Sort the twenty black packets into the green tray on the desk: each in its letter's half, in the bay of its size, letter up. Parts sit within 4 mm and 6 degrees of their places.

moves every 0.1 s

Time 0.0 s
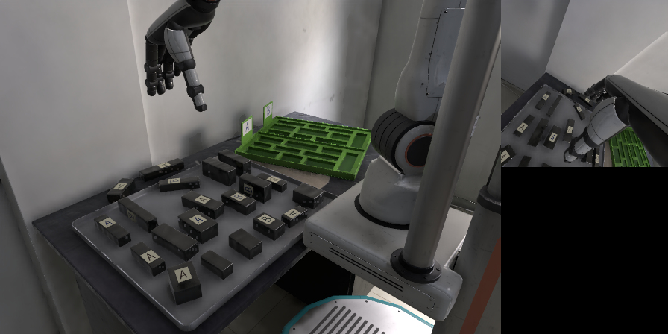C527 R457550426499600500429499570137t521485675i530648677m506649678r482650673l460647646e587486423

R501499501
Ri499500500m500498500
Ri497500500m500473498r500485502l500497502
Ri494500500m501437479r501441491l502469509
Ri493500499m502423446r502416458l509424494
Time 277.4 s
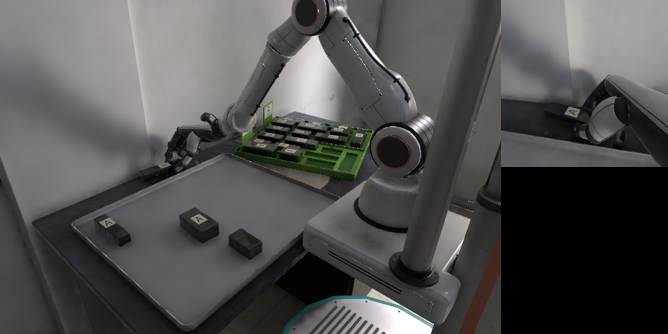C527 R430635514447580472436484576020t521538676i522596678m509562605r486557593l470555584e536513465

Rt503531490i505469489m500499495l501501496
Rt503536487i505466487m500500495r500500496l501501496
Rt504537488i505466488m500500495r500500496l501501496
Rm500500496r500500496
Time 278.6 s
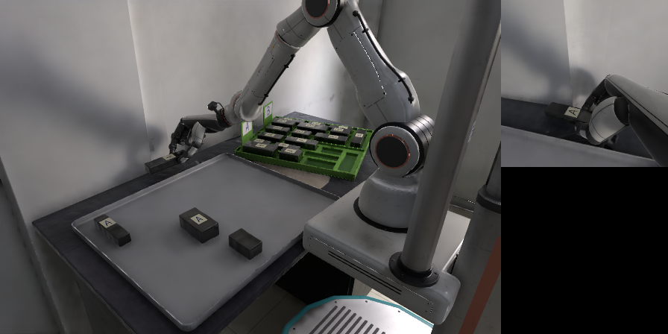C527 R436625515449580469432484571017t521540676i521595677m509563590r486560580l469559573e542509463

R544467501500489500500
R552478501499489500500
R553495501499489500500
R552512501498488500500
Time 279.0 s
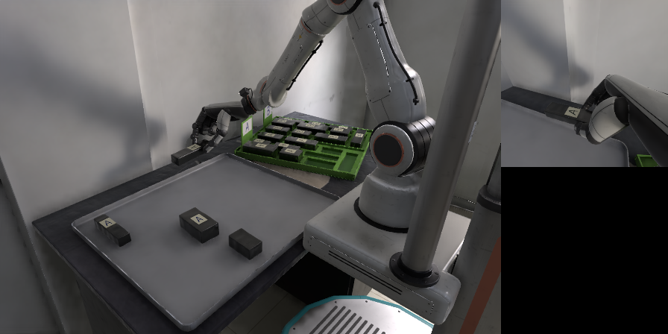C527 R458619515454580462422483560018t521540676i521595677m509564589r486561579l469559573e554502462

R547523500498489500500
R538526500498491500500
R526523500499493500500
R514516500499495499500
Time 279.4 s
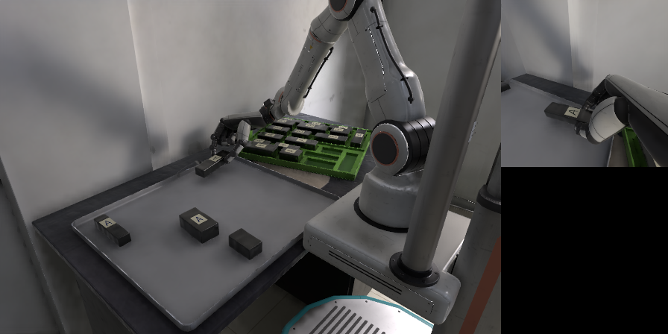C527 R472629515458580457415484551018t521540676i521595677m509564589r486561579l469559573e558506470

R505509499499497499500
R502503499
hold
hold
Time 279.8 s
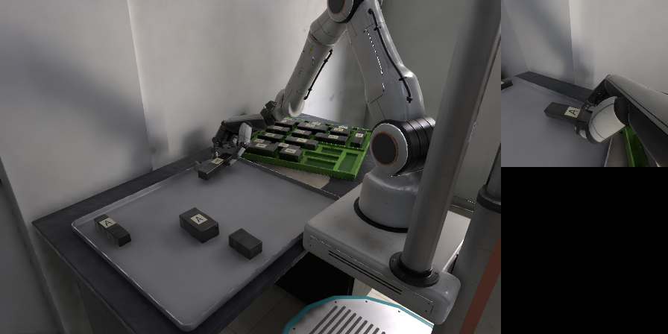C527 R473631515460580455414485549018t521540676i521595677m509564589r486561579l469559573e557508472

hold
R500501500
R500503500499500500500
R501504500498500500500
R501505500498500500500
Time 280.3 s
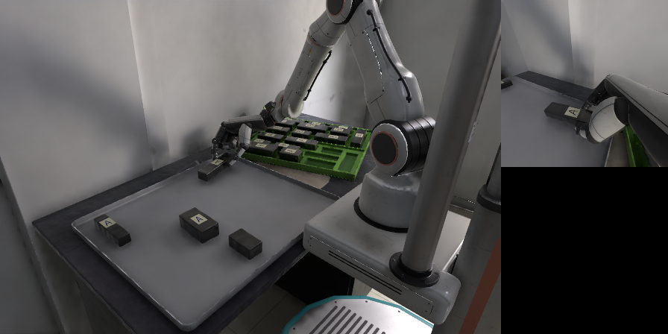C527 R473632515460579454414485549018t521540676i521595677m509564589r486561579l469559573e557509474

R501505500498500500500
R500505500
R501504500499500500500
R501503499
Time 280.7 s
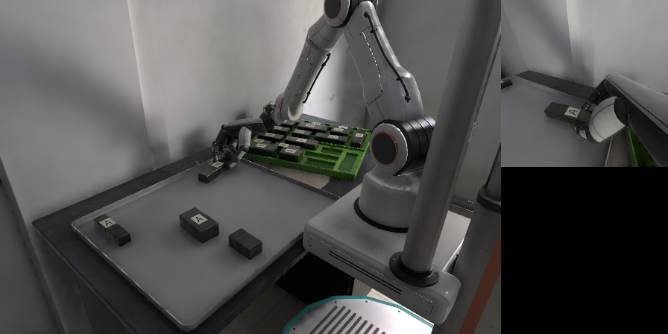C527 R473634515460578452414487549018t521540676i521595677m509564589r486561579l469559573e556511476

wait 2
Rt502522494i503478494
R500499499t500504499i500496499
R500498499t500499500i500501500
R501498499t500499500i500501500
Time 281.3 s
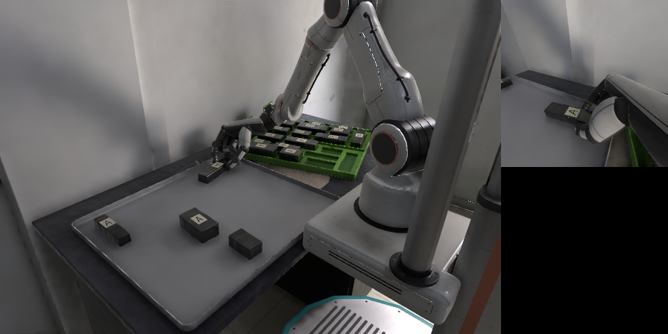C527 R473635515461578452414487550021t521538676i521597678m509564589r486561579l469559573e556511476

R501497499t500498500i500501500
R501496500t500498500i500502500
R500493500500500499500t500492500i500507500m500499505r500499502l501498503
R500489499501500497500m500499508r500499505l501497504
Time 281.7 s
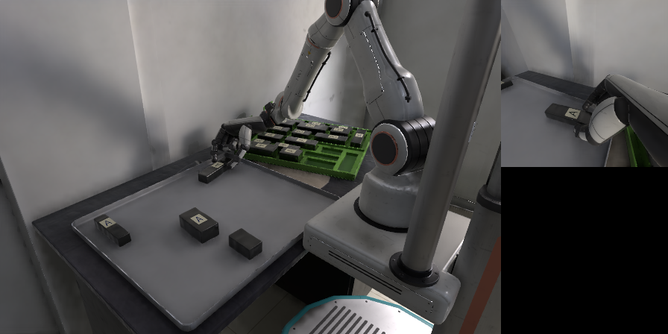C527 R473633515461579452414488550028t521533676i521602678m509563592r486560581l469558574e556510475

R497479494505501493500i501504500m500499508r501496507l501497508
R493473489509502489500i501500500m499500509r500498508
R488478483512502486500m499500508r500500506l501499505
R485488480513502485500i500499500m500499507r500500506
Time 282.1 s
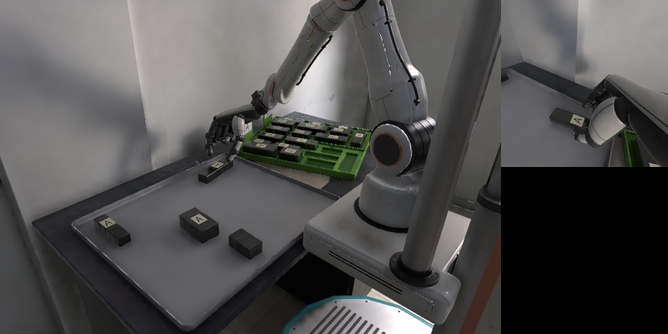C527 R470625511474590464414496551032t521530676i522604678m509562603r486558590l470556582e558501461

R488497484510501488500m500500503r500500503l500500503
R494501492506500493500m500500502r500500503
R498502497r500500502l500500502
hold
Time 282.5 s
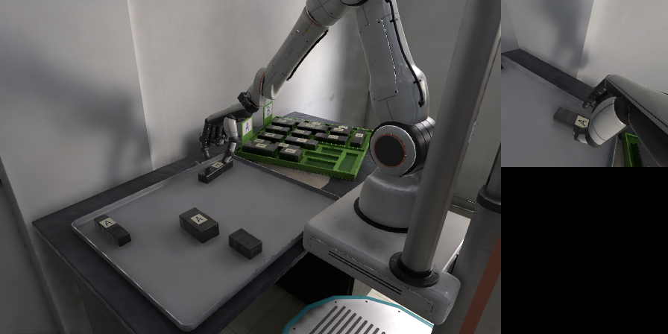C527 R467625508482594471414500552032t521530676i522604678m509562605r486557594l469555584e557498453

hold
hold
R501503500
R501508499
R501514499
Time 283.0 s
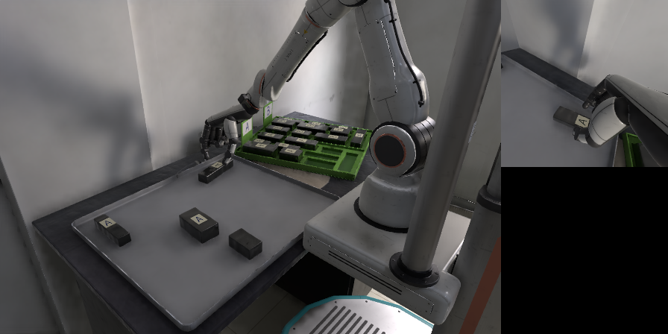C527 R467626508482594471414499552032t521530676i522604678m509562605r486557594l469555585e556498454

R501518499500501500500
R501515499
R501510499
R501503500501500500500
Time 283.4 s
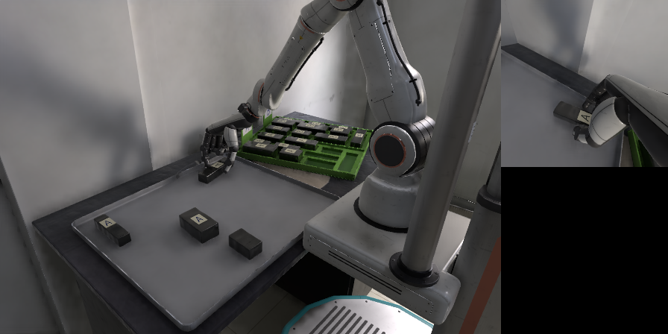C527 R467634508482594471415500552032t521530676i522604678m509562605r486557594l469555585e554500457

hold
R501499499
hold
Rt501502500i500498500
Rt501507500i500492500
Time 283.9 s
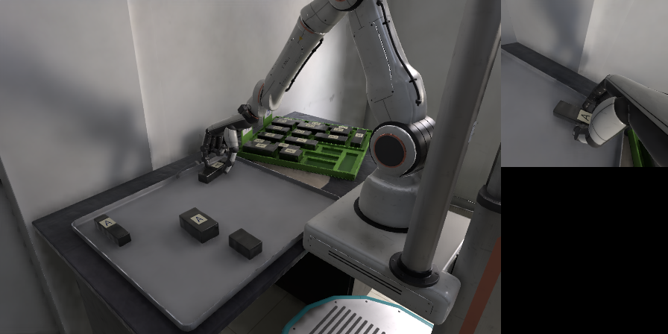C527 R467634508482594472415500552032t521530676i522603678m509562605r486557594l469555585e554500457

Rt501511500i500489500
Rt500501500i500497500
Rt500508499i501492498m500500498r500500498l501500499
Rt501521495i503479494m500500496r500500496l501501496
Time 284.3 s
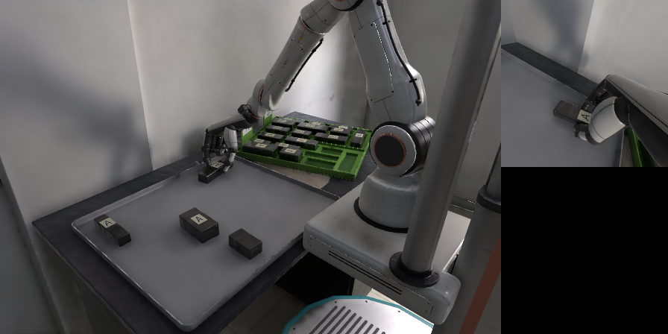C527 R467634508482594472415500552022t522536676i522596678m509562605r486557594l470555584e554500457

Rt503536489i505466488m500500495r500500496
Rt504536488i505466488m500500495r500500496l501501496
Rt504536487i505465487m500500496r500500496l501501496
R501495500t504536488m500500496r500500496
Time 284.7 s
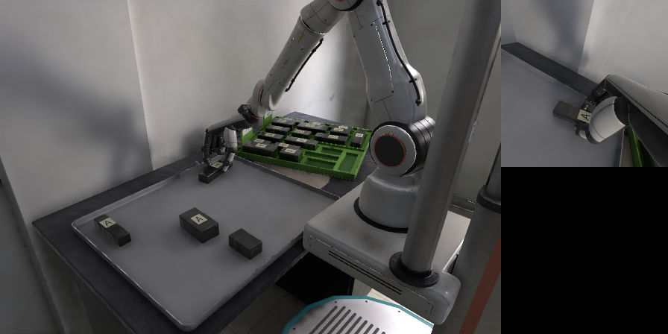C527 R467634508482594472415500552017t522540676i524594677m509562599r486557588l470557579e554500457

R501490500m500500496r499501496l500501497
R504483500t504535488m500500496r499501496l500501497
R510479501500499500500m500500496r500501496l500501497
R523478503m500500496r500501496l500501497
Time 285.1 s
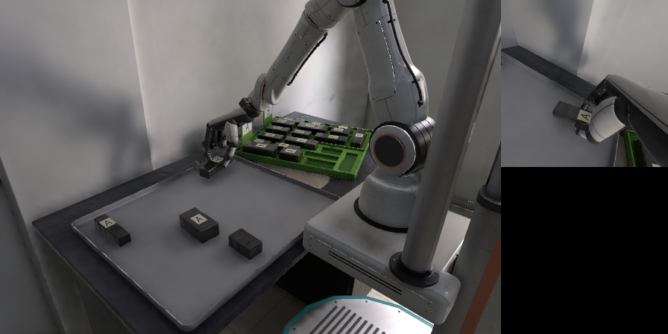C527 R469628508482594472414499552017t521539676i524594677m509562594r486558583l470558575e557498454

R537479505500498500500m500501496l500501497
R551483507r499502498
R561488509499498500500
R567491509
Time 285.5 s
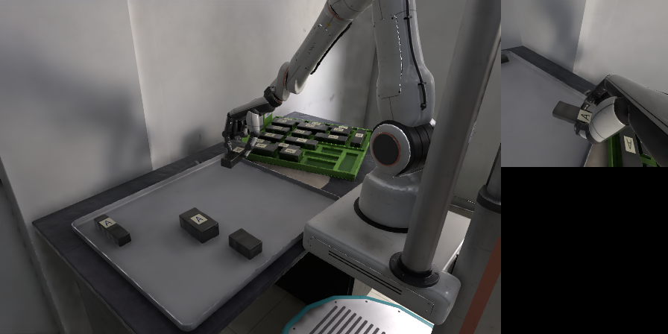C527 R489621511482594473414498550018t521539676i524594677m509563590r486560580l469559572e567493449

R568492509499498499500t505536488m500501499r500502499
R566493509499497499500
R567494509
R566497509498497498500
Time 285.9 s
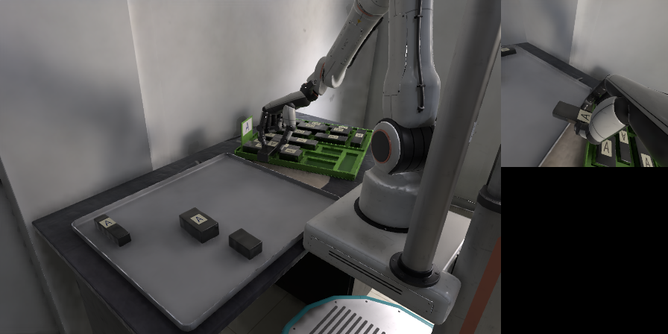C527 R518618515482594472413497548018t521540676i524594677m509564589r486561580l469559572e576491445

R567501509
R568505510499497498500
R567507510t506536487i503465487
R567509510499497498500
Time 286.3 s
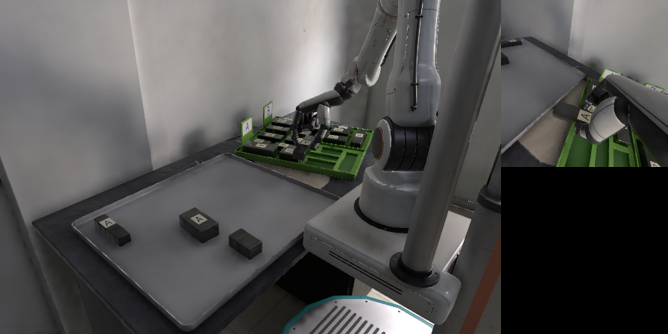C527 R547619519483594472411498546018t522540676i524594677m509564589r486561580l469559572e583493449

R566510509
R564511509498497499500
R559512508
R546514506499498498500
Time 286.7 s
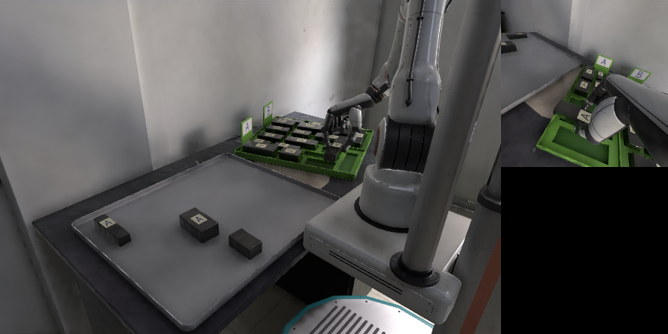C527 R573623523484594470410498544018t523540676i522594677m509564589r486561580l469559572e593497459

R534514504
R518512502
R507509501
R501505500
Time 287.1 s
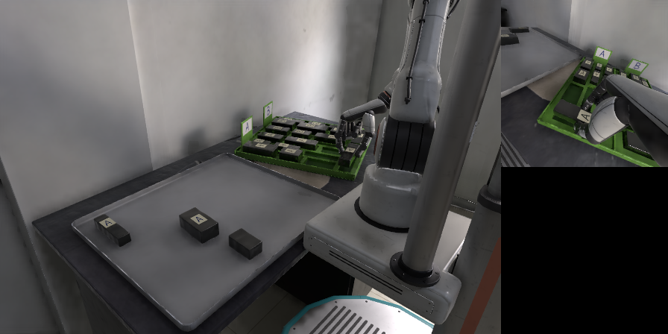C527 R583629524485594469410499543018t523540676i522594677m509564589r486561580l469559572e598500464

R500501500500499499500
hold
hold
hold
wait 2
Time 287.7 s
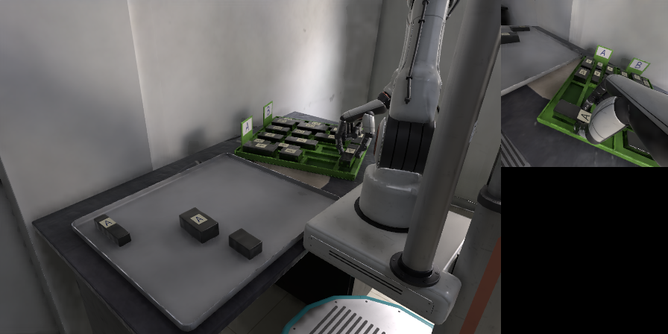C527 R583629524486594469409500542018t523540676i522594677m509564589r486561580l469559572e598501464

R499500499t503535487
R498500499
hold
hold
hold
